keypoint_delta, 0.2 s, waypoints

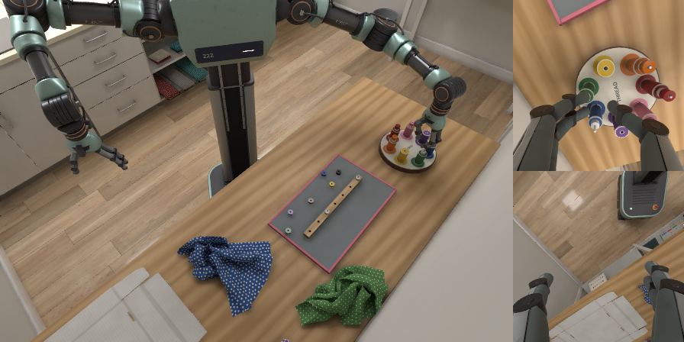R -514 785 626, 0 100 0, 99 0 16, 126, tips 0 -75 146, 12 74 147, -12 74 147. L 594 924 835, 0 100 0, -36 0 93, 24, tips 0 21 146, 12 -21 146, -12 -20 146. Base. Camera 1056, -3 80 61, 100 3 0

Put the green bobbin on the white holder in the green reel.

R501500500499500500499499500 L412510448495500493501500505t500500500i500500500m500500500 B500500500
